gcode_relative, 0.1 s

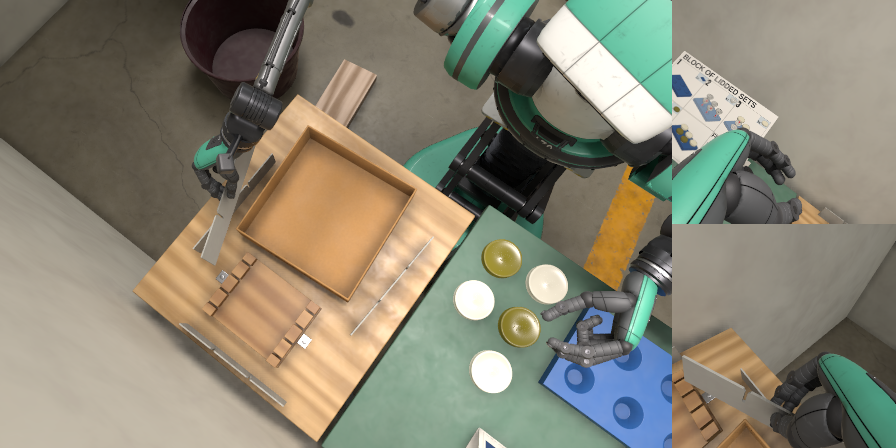R 600 -429 160, 28 32 -90, 44 -88 -18, 0, tips 15 39 124, 24 54 125, 7 53 125, -10 41 58, -22 41 52. L 496 134 332, 63 -69 -36, -75 -66 -5, 21, tips 15 -28 125, 23 -64 126, 6 -65 125, -10 -40 66, -22 -39 60. Base. Camera 678 -101 990, -18 -15 -97, -60 80 -1

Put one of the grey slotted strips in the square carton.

T1 G91 G1 X-8.3 Y7.9 Z0.2 A-0.7 B-0.7 C3.8 S0.0
T2 G91 G1 X0.0 Y0.0 Z0.0 A0.0 B0.0 C0.0 S21.1
